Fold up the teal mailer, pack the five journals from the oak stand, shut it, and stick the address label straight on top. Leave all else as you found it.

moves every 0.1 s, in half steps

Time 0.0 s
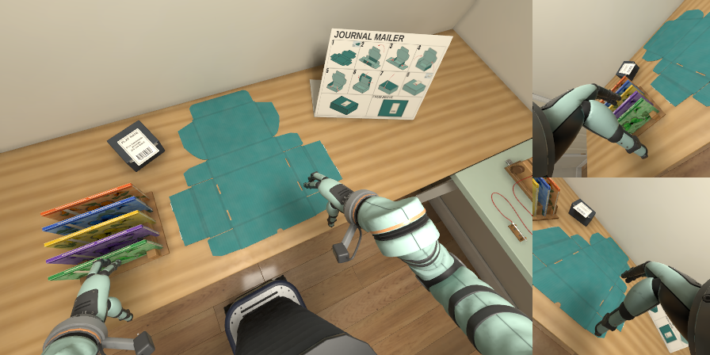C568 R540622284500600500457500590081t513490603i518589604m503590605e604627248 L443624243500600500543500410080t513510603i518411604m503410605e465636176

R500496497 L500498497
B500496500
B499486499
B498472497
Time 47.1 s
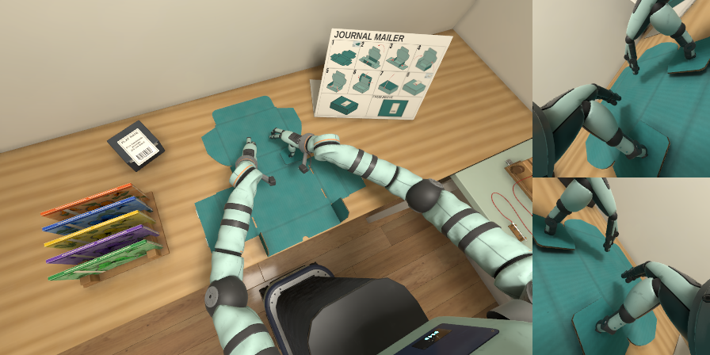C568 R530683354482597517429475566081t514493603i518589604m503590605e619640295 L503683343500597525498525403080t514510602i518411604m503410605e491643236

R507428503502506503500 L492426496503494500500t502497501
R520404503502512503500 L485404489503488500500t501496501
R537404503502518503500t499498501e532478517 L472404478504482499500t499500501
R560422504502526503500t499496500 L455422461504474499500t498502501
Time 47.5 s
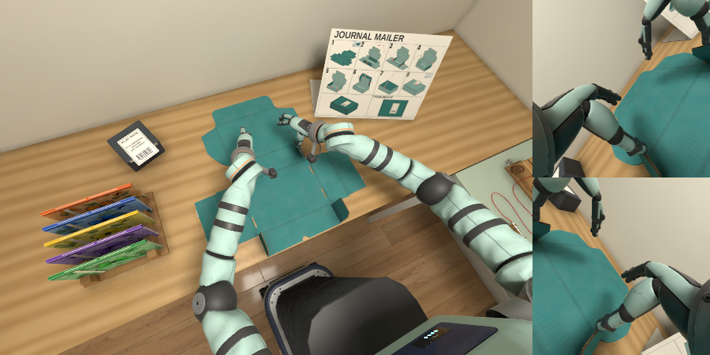C568 R536664356482596521437472573081t514493604i518589604m503590605e625637298 L498664339497596528509528404080t514508603i518411604m503410605e485641234

R580448502502532506500t499496500 L441448444505468497500t498503500
R595476496502532506500 L436476430507468495500
R603492490502530506500 L434492422506468498500e464528432
R604496487503530508500 L434498417506470498500
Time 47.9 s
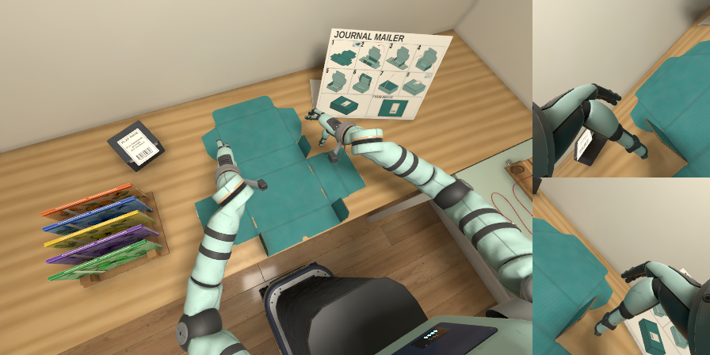C568 R557660355482595527457468585081t513490603i518589604m503590605e640641296 L484659324492595531532532411080t513511603i518411604m503410605e478645222

R607498488503532508500 L433500415505470497500
R607500488502532506500 L434500417505468497500
R605502489502530506500 L434500417506468498500
R604502487502530506500e563512465 L435500419508470497500
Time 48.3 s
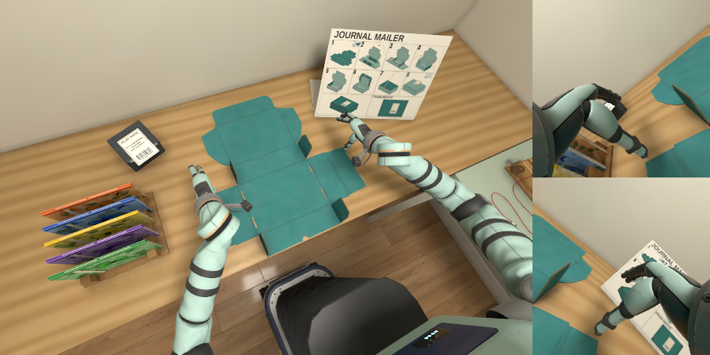C568 R580660353483593533480464591081t513490603i518589604m503590605e656648288 L469659306487593534552536423080t513510603i518411604m503410605e473651205

R604504487502532506500 L435504419507470495500
R602512489502530506500 L433514420505470497500
R586532490502526503500 L445534433504474499500
R557566494501518502500 L464566457503482500500e511518450
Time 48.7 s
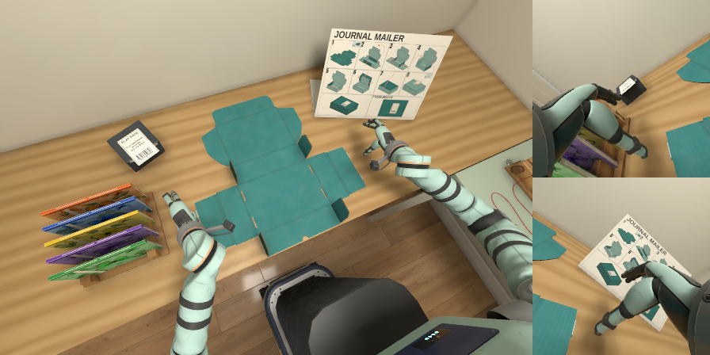C568 R600665352486592538500462593081t513490603i518589604m503590605e669651278 L457665290482592536567538436080t513510603i518411604m503410605e473656190

R530584498500510500500 L481584477500490500500e514516465
R512576499 L493576490
R502552499 L499552496
R500522497 L500522497
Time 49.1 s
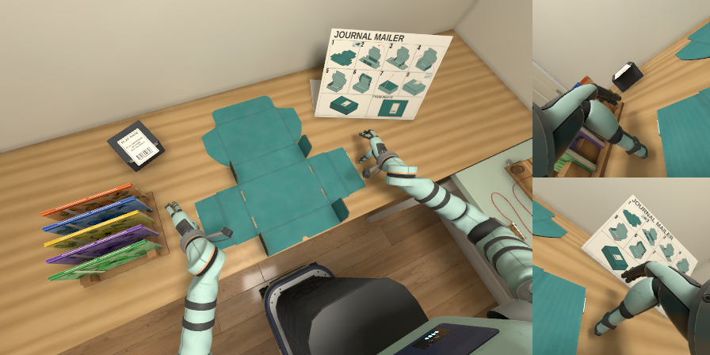C568 R602680352488592538503462593081t513490603i518589604m503590605e670655272 L455680288481592535569537438080t513510603i518411604m503410605e476659184

hold
L503498498
R500498497
R500504497 L500502500
